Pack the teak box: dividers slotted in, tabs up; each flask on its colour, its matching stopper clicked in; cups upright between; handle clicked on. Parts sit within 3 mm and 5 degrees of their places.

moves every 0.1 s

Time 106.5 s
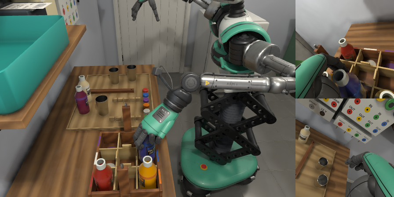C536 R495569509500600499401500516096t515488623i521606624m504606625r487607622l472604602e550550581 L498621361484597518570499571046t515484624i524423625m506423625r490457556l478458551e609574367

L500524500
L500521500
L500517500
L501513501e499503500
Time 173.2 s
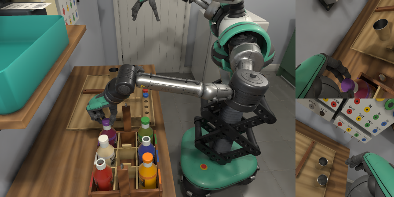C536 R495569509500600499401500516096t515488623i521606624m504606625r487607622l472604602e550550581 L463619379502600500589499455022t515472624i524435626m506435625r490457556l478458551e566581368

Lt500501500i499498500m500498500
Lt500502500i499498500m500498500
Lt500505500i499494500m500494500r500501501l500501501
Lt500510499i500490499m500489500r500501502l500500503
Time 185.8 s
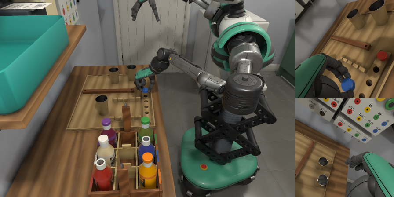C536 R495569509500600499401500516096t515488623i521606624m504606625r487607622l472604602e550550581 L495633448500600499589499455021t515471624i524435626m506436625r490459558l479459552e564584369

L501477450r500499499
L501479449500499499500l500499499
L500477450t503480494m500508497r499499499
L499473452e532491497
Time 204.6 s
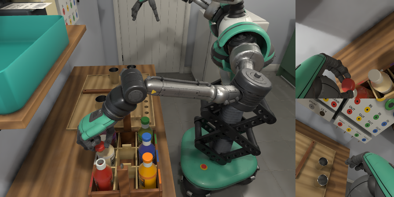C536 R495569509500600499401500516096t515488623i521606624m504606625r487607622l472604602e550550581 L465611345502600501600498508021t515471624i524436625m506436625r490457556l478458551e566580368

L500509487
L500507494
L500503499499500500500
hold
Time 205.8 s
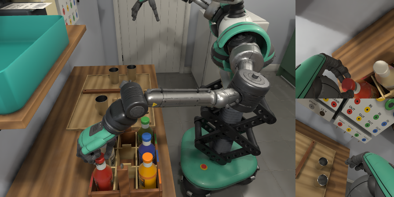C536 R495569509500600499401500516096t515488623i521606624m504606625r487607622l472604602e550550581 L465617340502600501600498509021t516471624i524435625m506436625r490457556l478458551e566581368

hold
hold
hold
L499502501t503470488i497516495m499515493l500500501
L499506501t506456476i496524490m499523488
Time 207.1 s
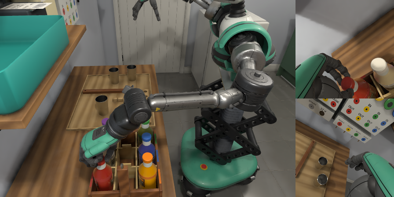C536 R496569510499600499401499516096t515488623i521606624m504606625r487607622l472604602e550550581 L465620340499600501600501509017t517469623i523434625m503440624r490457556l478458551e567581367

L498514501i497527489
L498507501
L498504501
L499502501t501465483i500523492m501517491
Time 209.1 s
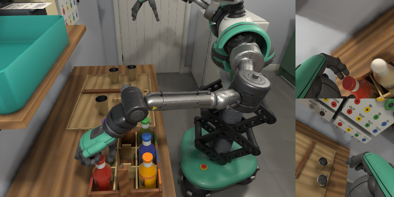C536 R495569509500600499401500516096t515488623i521606624m504606625r487607622l472604602e550550581 L465620340502600501600498509041t515481625i524425625m506425626r490460566l479461559e567581368

hold
L499500502499500500500t500494500i500504501m500506500
L498500504498500501500
Li500505500m500506500
Lt500495500i500507500m500506500
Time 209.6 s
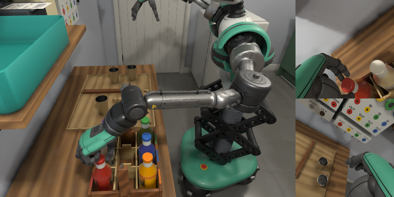C536 R495569509500600499401500516096t515488623i521606624m504606625r487607622l472604602e550550581 L464620341501600499600499509031t515476625i524429626m506431626r490460566l479461559e567581367

Lt500495500i500507500m500506500
Lt500495500i500506500m500506500
Lt500499500i500504500m500501500
Lt500492498i499504499m500504498r500500499
Lt501484495i499507497m500507496r500500497l500500498
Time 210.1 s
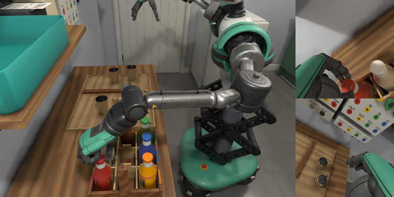C536 R495569509500600499401500516096t515488623i521606624m504606625r487607622l472604602e550550581 L464620341501600499600499509022t515472625i524435626m506435625r490460565l479461559e567581367

Lt502478493i498510497m500510496
Lr500500497l501500497
Li498511497m500510496r500500497
L501499500t502477492i498513496m499512495r500500497l501500498
L501496500t502473490i498515495m499514494r500500497l500500498
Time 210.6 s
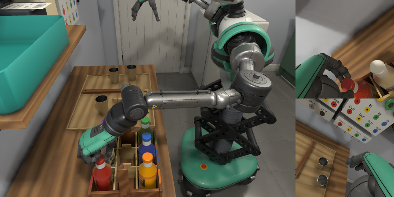C536 R495569509500600499401500516096t515488623i521606624m504606625r487607622l472604602e550550581 L465620341501600499600499509021t515471624i524435626m506436625r490460561l479461555e567581367

L500494500r500500497l500500498
L500494500t503472490l500500498
Lr500499497l500499498
hold
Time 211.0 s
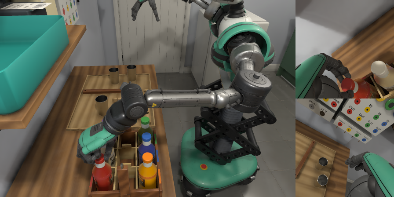C536 R495569509500600499401500516096t515488623i521606624m504606625r487607622l472604602e550550581 L465619341501600499600499509020t515471624i525436626m506436625r491460559l479460553e567581367

hold
L501498499i497515495r499499499l500499499
L501498498
hold
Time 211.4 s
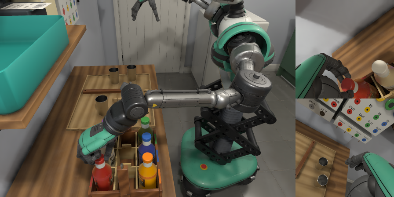C536 R495569509500600499401500516096t515488623i521606624m504606625r487607622l472604602e550550581 L465619340501600499600499509020t515471624i524436626m506436625r490459557l479459552e567581367

Lr500499499l500499499
L500499501
L500501500
L500502500
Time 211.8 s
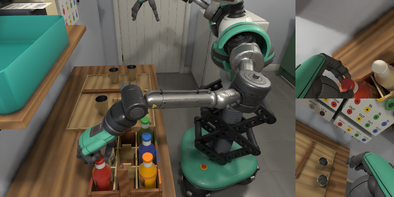C536 R495569509500600499401500516096t515488623i521606624m504606625r487607622l472604602e550550581 L464619340501600499600499509020t515471624i524436626m506436625r490458556l478458551e567581367

L501503500t502479493i498512496m500510496r500499500
Lt501493498i499504499m500504499
Lt500501500i500499500m500499500r500501500
Lt500501500m500499500r500501500
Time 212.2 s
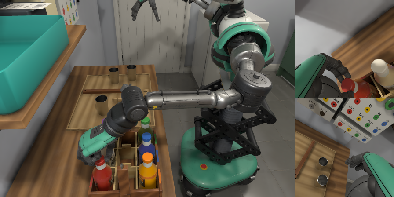C536 R495569509500600499401500516096t515488623i521606624m504606625r487607622l472604602e550550581 L465620340501600499600499509023t515473625i524434626m506435626r490458556l478458551e567581367

Lt500501500i500498500m500498500
Lt500502500i500498500m500498500
Lt500505500i500494500m500494500r500500501l500501501
Lt500508500i500491500m500490500r500501504
L500500501i500493500m501492500l501502505
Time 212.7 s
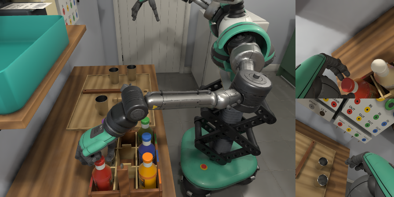C536 R495569509500600499401500516096t515488623i521606624m504606625r487607622l472604602e550550581 L465620340501600499600499509037t515479625i524427626m506427626r490459558l478459552e567581367

Lt500504500i499497500m501497500r500501507l500501503
L500500500l501502506
Lr500500504
Lr500500502l501501504
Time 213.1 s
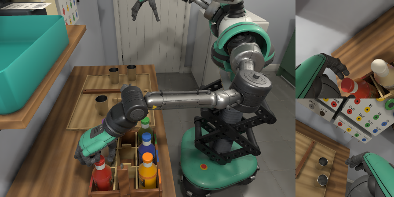C536 R495569509500600499401500516096t515488623i521606624m504606625r487607622l472604602e550550581 L465620340501600499600499509041t515481625i523425626m507426626r490460565l479461558e567581367

Lr500500502
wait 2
L500493500
L500487501
L500487508
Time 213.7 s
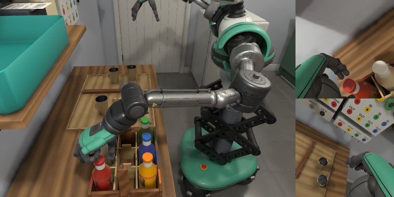C536 R495569509500600499401500516096t515488623i521606624m504606625r487607622l472604602e550550581 L465617340501600499600499509041t515481625i523425626m507426626r490460566l479461559e567581368

L499490516
L497491526
L496490534
L495490542501500500500
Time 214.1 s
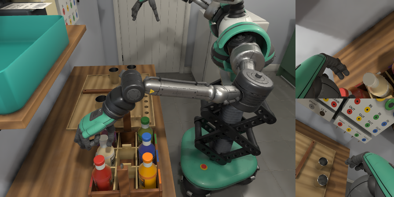C536 R495569509500600499401500516096t515488623i521606624m504606625r487607622l472604602e550550581 L463613350501600499600499509041t515481625i523425626m507426626r490460566l479461559e568580367

L494490548
L494493552502499500500
L493496553503499500500t500502500i500498500m500498500
L493501553503499500500
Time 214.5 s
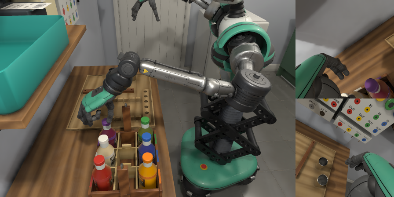C536 R495569509500600499401500516096t515488623i521606624m504606625r487607622l472604602e550550581 L460610372501600501599499510041t515482625i523425626m507425626r490460566l479461559e566581368

L493504553503499500500
L493507553503499500500t500503500i500497500m500497500
L492509552503499500500t500502500i500498500m500498500e483505508
L492509552503499500500t500505500i500495500m500495500
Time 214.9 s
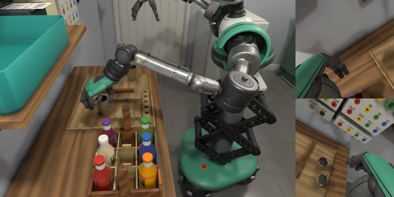C536 R495569509500600499401500516096t515488623i521606624m504606625r487607622l472604602e550550581 L456613395501600505599499512047t515484625i523422626m507422626r490460566l479461559e559584370

L491506552503500500500t500501500i500499500m500498500
L490511552503500500500t500505500i500495500m500495500
L489514550503499501500t500502500i500498500m500498500
L490519548503499501500t500506500i500494500m500494500
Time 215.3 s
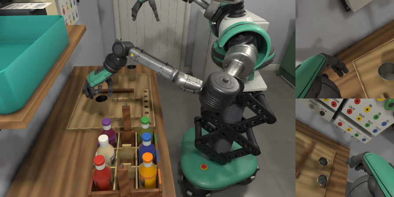C536 R495569509500600499401500516096t515488623i521606624m504606625r487607622l472604602e550550581 L451618417500600509599499513056t515488625i523418626m507418626r490460566l479461559e549588376

L490521545502499500500
L491522539502499500500e481509517
L492520533
L494516524501500501500
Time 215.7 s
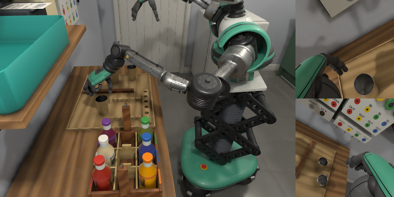C536 R495569509500600499401500516096t515488623i521606624m504606625r487607622l472604602e550550581 L446627434499599512599499514063t515492625i523414626m507414626r490460566l479461559e541593384

L497512517
L499506508
L500502503
hold
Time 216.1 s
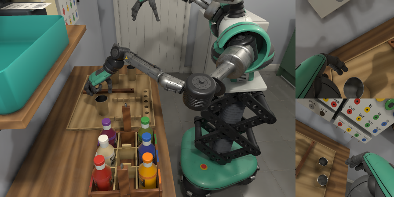C536 R495569509500600499401500516096t515488623i521606624m504606625r487607622l472604602e550550581 L445630439499599512599499514064t515492625i523414626m507413626r490460566l479461559e539594386

hold
L500506500t500497500m500503500
L499513500t500496500i500502500m500504500
L499516500
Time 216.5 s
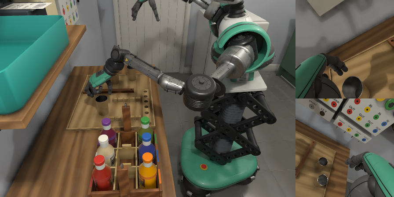C536 R495569509500600499401500516096t515488623i521606624m504606625r487607622l472604602e550550581 L445632439499599512599499514062t515491625i523414626m507415626r490460566l479461559e539595386

L500516500t500496500m500505500
L501514500t500496500i500503500m500505500
L501511500m500506500
L500505500t500496500i500503500m500500499
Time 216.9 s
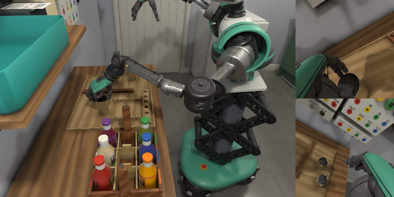C536 R495569509500600499401500516096t515488623i521606624m504606625r487607622l472604602e550550581 L445639439499599512599499514053t515487625i523417626m507421626r490460566l479461559e540597386

Lt500501500i500504500
hold
Li500501500
Lt501493499i500502499m500503500
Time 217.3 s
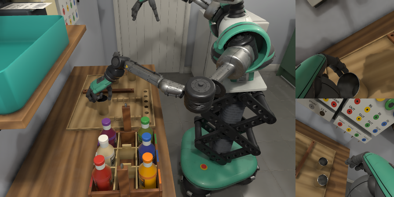C536 R495569509500600499401500516096t515488623i521606624m504606625r487607622l472604602e550550581 L445640439499599512599499514053t515488625i523420626m507420625r490460566l479461559e540597386

Lt501486498i500505499m500506499r500500497l500500498
Lt501481498i500508499m499508499
Lt501484498i499509499l501500497
L501498499t501483498i499511499m499510499r500500497l501499497
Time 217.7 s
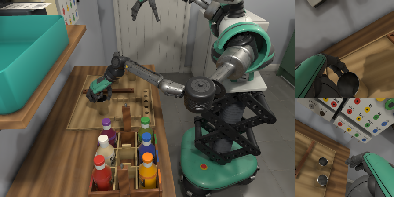C536 R495569509500600499401500516096t515488623i521606624m504606625r487607622l472604602e550550581 L445640439499599512599499514048t515484624i524420625m506421625r490460563l479461557e540597386

L501489497m500510498
L502478494500499500500m500509498r500500497l500500498
L506470485500496500500t501482497i499509499r500500497l500500498
L510466475500493500500
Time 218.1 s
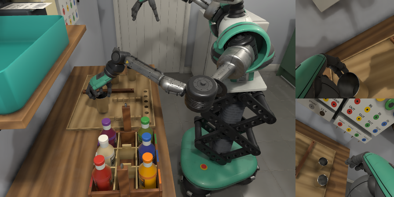C536 R495569509500600499401500516096t515488623i521606624m504606625r487607622l472604602e550550581 L446632436498599512599500516048t515485625i524421625m506422625r491460560l479461554e541595384

L513465466500490500500r500499497l500499498
L514465461500488500500e516482483
L514465459500487500500
L513465459500485499500r499499499l500499499
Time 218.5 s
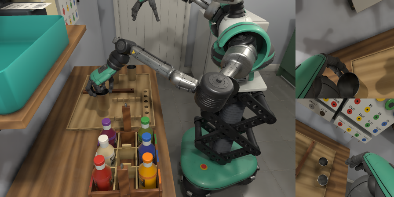C536 R495569509500600499401500516096t515488623i521606624m504606625r487607622l472604602e550550581 L451619422496599512595500530048t515485625i523421625m506422625r491459558l479460552e548588377

L512465460500484499500
L512464460500484500500
L513465459500485500500r500499499l500499499
L514466459500485499500
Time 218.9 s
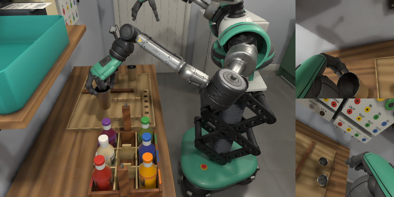C536 R495569509500600499401500516096t515488623i521606624m504606625r487607622l472604602e550550581 L457604405493599511586500552048t515485625i523421625m506422625r490458557l478459552e554584373

L517469459500486499500
L520474461499487500500
L523483464499489500500
L525493470500492499500
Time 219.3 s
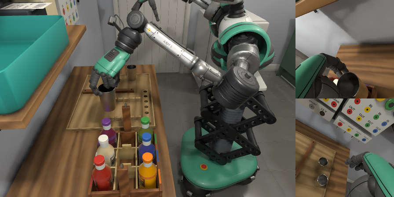C536 R495569509500600499401500516096t515488623i521606624m504606625r487607622l472604602e550550581 L466591386492599509572500569048t515485625i523421625m506422625r490458556l478458551e561580370

L524505478500495499500
L522516485
L519529492
L516538497500500500500
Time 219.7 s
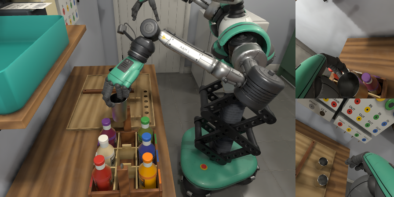C536 R495569509500600499401500516096t515488623i521606624m504606625r487607622l472604602e550550581 L476598379492599509569499573048t515485625i523421625m506422625r490458556l478458551e574577366

L511541501
L506538503
L503531503
L502522502
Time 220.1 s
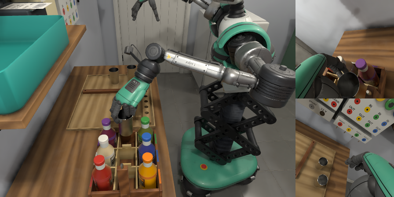C536 R495569509500600499401500516096t515488623i521606624m504606625r487607622l472604602e550550581 L480614380492599509569499572048t515485625i523421625m506422625r490458556l478458551e582575365

L501511501
hold
hold
L500499500
hold
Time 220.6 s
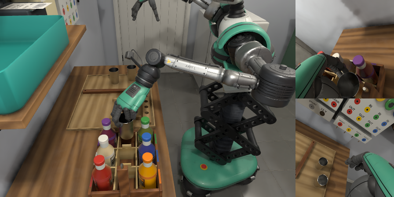C536 R495569509500600499401500516096t515488623i521606624m504606625r487607622l472604602e550550581 L480617380492599509569499573048t515485625i523421625m506422625r490458556l478458551e582575365

L500501499499504500500
L500504499497508499500
L500509499498506499500e503503499
L500513500
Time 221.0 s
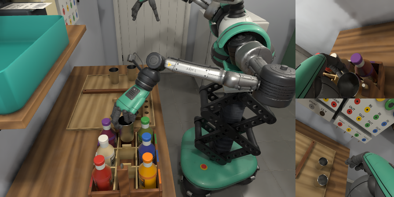C536 R495569509500600499401500516096t515488623i521606624m504606625r487607622l472604602e550550581 L480620379493600507574500567048t515485625i523421625m506422625r490458556l478458551e583575364

L500517500
L500522500
L500524500
L500524500
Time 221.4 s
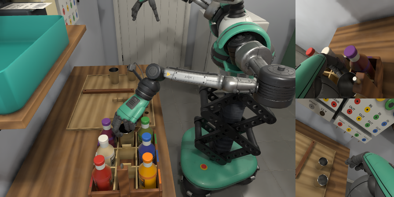C536 R495569509500600499401500516096t515488623i521606624m504606625r487607622l472604602e550550581 L480629379494600507574500567048t515485625i523421625m506422625r490458556l478458551e583575364

L500521500
L500517500
L501513500
L500509500t500487498i499507499m501506498
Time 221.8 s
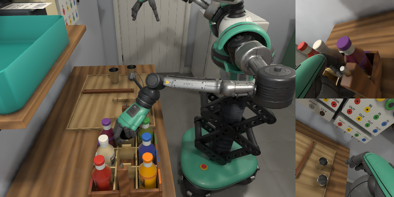C536 R495569509500600499401500516096t515488623i521606624m504606625r487607622l472604602e550550581 L480637379493600507574500567048t515485625i523421625m506422625r490458556l478458551e582576364

L500504500t500495500i500502500m500502500
Lt500501500i500499500m500499500
Lt500501500i500498500
Lt500502500i500498500m500498500
hold
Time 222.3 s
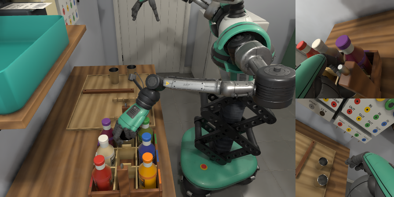C536 R495569509500600499401500516096t515488623i521606624m504606625r487607622l472604602e550550581 L480637379493600507574500567052t514487625i523419625m506420625r490458556l478458551e582576365

Li500499500
hold
Lt501501500i500501500m500499500r500500503l501502502
Lt501500500i500501500r500501504l500501503
Lr500502507l501502506
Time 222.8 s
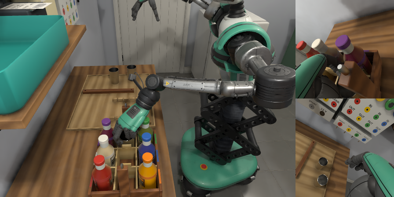C536 R495569509500600499401500516096t515488623i521606624m504606625r487607622l472604602e550550581 L480637379493600507574500567054t515488625i524419625m506419625r490458558l479459553e582576365

L500498500l500501505
L501488500499501500500r500501505l500500503
L501476501499502500500r500500502l500500502
L500464503498504500500
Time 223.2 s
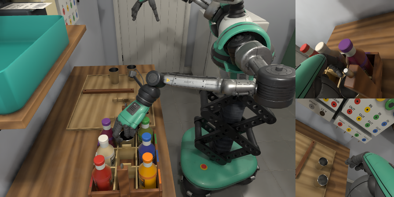C536 R495569509500600499401500516096t515488623i521606624m504606625r487607622l472604602e550550581 L480632379493600507575501566054t515488625i523419625m506419625r490460564l478460557e583575364

L501457506496507500500r500500501
L502453511494509500500l500500501
L502453518493510500500r500500501
L503461526494511500500
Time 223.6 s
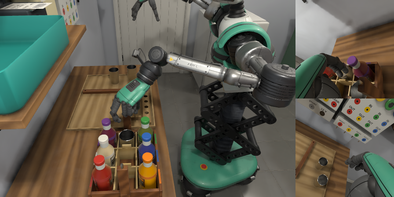C536 R495569509500600499401500516096t515488623i521606624m504606625r487607622l472604602e550550581 L480616383494600501581505558054t515488625i523419625m506419625r490460565l478460559e583575365

L504472532494511501500l501501501
L504485540494511501500
L504496548494511501500
L503507552494511501500
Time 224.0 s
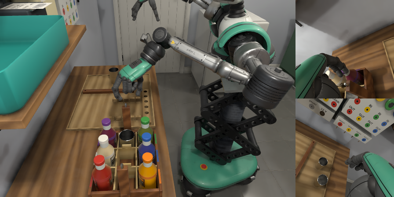C536 R495569509500600499401500516096t515488623i521606624m504606625r487607622l472604602e550550581 L481605400492599491591511541054t515488625i523419625m506419625r490460566l479461560e576577365

L502515552494510502500
L501522551496507501500
L499525550498504501500
L495526549e459519520
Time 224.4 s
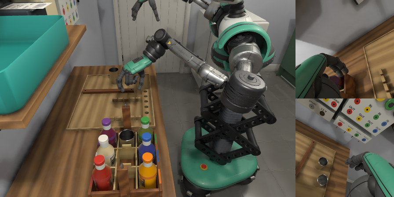C536 R495569509500600499401500516096t515488623i521606624m504606625r487607622l472604602e550550581 L481614422489598486594515530054t515488625i524419625m506419625r490460566l479461560e562584369

L490527548500501500500e458519524
L485527546
L484528545
L488526546
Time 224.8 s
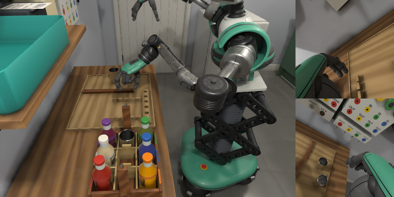C536 R495569509500600499401500516096t515488623i521606624m504606625r487607622l472604602e550550580 L475625442489598486594515529054t515488625i524419625m506419625r490460566l479461560e544593381

L493524549
L494519551
L492514552e472512544
L489509553e474507547
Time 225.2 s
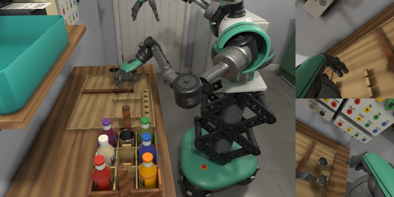C536 R495569509500600499401500516096t515488623i521606624m504606625r487607622l472604602e550550580 L471634464489598485594515529054t515488625i524419625m506419625r490460566l479461560e530601398

L485504553t500503500i500497500m500497500e477504550
L482500552e481501551
L479497551e484498552
L477494549501500500500t500504500i500497500m500496500e487494552
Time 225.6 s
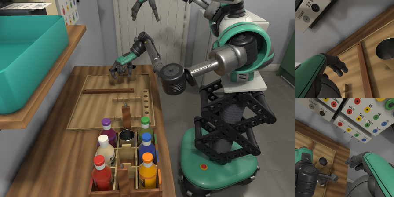C536 R495569509500600499401500516096t515488623i521606624m504606625r487607622l472604602e550550581 L463635487488598485594516529059t515490625i524416625m506416625r490460566l479461560e521601421

L476493547t500503500i500497500m500497500
L477492542
L481493535
L485494527
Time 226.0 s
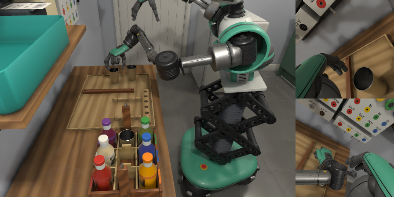C536 R495569509500600499401500516096t515488623i521606624m504606625r487607622l472604602e550550580 L453632505489598485594515529064t515493625i524414626m506413625r490460566l479461560e518597441

L488496519
L493498509
hold
hold
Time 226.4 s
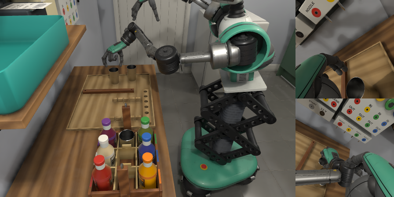C536 R495569509500600499401500516096t515488623i521606624m504606625r487607622l472604602e550550580 L449631510489598486594515529064t515493625i524413625m506413625r490460566l479461560e518596448

hold
hold
L500500500
L500504500t500496500i500504500m500504500
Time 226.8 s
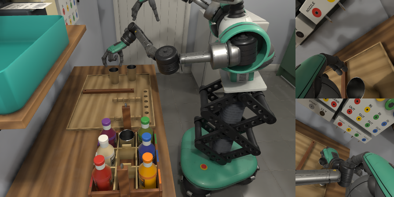C536 R495569509500600499401500516096t515488623i521606624m504606625r487607622l472604602e550550581 L449631510488598486594515529064t515493625i524414626m506413625r490460566l479461560e518596448

L500510500i500502500m500502500
L500515499t500499500
L501517499t500499500i500501500m500501500
L501515500t500494500i500504500m500504500r500500499l500499499
